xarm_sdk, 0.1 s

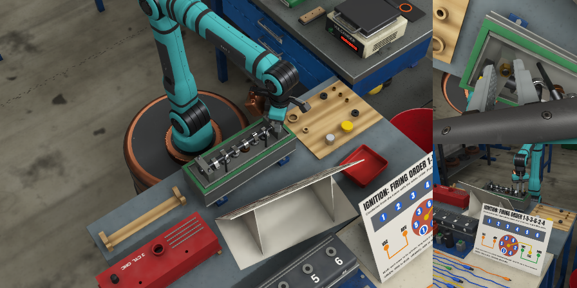R 549 55 162, 0 0 -100, 59 -80 0, 23. Camera 1324 -681 1553, -49 31 -81, 61 79 -7
arm.set_servo_cartesian([548.6, 55.2, 161.7, 179.7, 0.0, 36.5])
arm.set_gripper_position(178)

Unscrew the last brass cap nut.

arm.set_servo_cartesian([548.6, 54.9, 161.7, 179.8, 0.1, 36.5])
arm.set_gripper_position(0)
